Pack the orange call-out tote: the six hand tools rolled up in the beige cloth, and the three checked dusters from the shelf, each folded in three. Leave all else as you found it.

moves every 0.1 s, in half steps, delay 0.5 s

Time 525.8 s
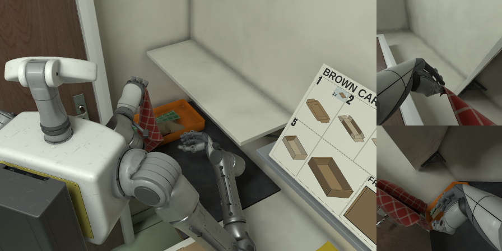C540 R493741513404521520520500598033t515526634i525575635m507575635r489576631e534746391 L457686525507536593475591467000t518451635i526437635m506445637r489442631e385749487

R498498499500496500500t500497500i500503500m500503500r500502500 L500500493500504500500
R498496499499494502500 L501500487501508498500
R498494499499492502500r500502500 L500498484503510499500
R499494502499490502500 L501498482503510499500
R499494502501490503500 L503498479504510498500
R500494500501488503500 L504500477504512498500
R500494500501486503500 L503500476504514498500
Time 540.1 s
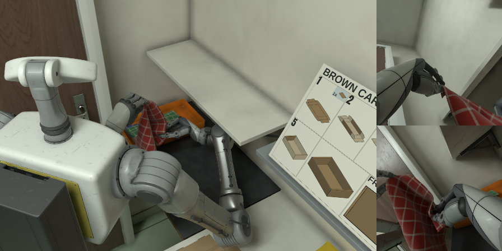C540 R473729514405524482476475594000t517540635i526554636m506553636r489551631e531746415 L458691508543521588470595491000t518451635i526437635m506445637r489442631e360750488

R485484510520520491500t502518494 L485502510500492500500
R487482511521516489500t502518494 L486502508500492500500
R489480510524514487500t502518494 L487502506499492502500
R489480510525512485500t502518494 L487500506498492499500
R488478512526510483500t502518494 L488500504498494499500
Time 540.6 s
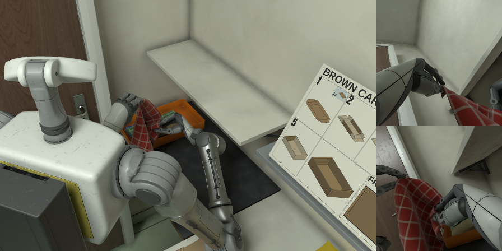C540 R469725518406532510495457590000t517540635i526554636m506553636r489551631e524752409 L453693512533522592470595488000t518451635i526437635m506445637r489442631e358751486

R490478513529510482500t502518494 L489500503498494499500
R491478511529510482500t502518494 L488500504500494500500
R491476511529508482500t502518494 L488498504500494500500e500498504
R493476512528508484500t502518494 L489498503498494499500
R494476510526508483500t502518494 L491500504498494499500
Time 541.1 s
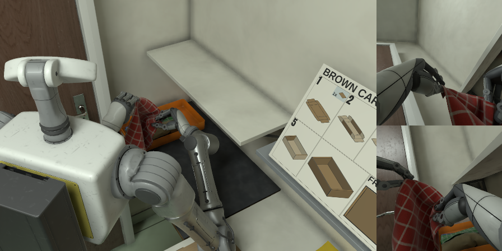C540 R467721523413539529499438579000t517540635i526554636m506553636r489551631e520754410 L449694515527523593471595485000t518451635i526437635m506445637r489442631e358752484

R495476509525508485500t502518494 L491502504499494497500
R496478507522508487500t502518494 L490500505499494497500
R499478506521510489500t502518494 L490500505498494499500
R499478506520510491500t502518494 L490504505500494500500
R500478507517510491500t502518494 L489506507500494500500
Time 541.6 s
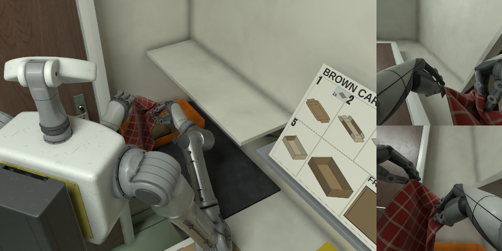C540 R465716527422543545494422562000t517540635i526554636m506553636r489551631e518754412 L447694516523524594473595483000t518451635i526437635m506445637r489442631e358752484

R502476508517510491500t502518494 L489508510498494499500
R503474507517510491500t502518494 L489510510498492499500
R505474508517510494500t502518494 L489512510498492499500
R507474509516510493500t502518494 L489514510498492499500
R507474509516510493500t502518494 L490514508500494500500
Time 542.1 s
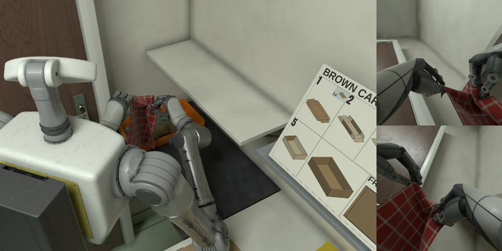C540 R466709530432541561488412546000t517540635i526554636m506553636r489551631e515755414 L444695518517524595475595480000t518451635i526437635m506445637r489442631e357753483

R506476506515510495500t502518494 L490514508500494500500
R506480506512508496500t502518494 L490512508498494499500
R506480506509508496500t502518494 L493510508499494497500e496498502
R504484505509506496500t502518494e489502510 L495508504e497498505
R501488503508504498500t502518494 L495508504500496500500
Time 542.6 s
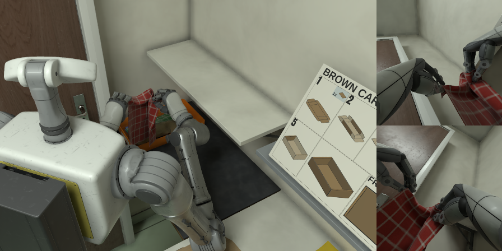C540 R468703533440536572485407535000t517540635i526554636m506553636r489551631e514756416 L441698521512526596477595477000t518451635i526437635m506445637r489442631e356754481

R500492500t502518494
Rt502518494
Rt502518494
Rt502518494
Rt502518494
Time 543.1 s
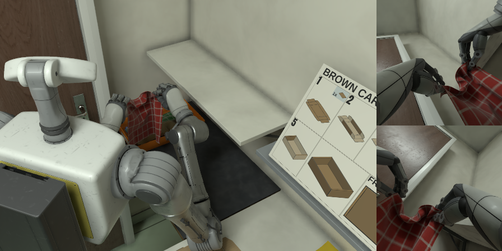C540 R470698535447531579484405526000t517540635i526554636m506553636r489551631e511756419 L440702524508526596479595476000t518451635i526437635m506445637r489442631e355754481

Rt502518494
Rt502518494
R499500497t502518494
Rt502518494
Rt502518494
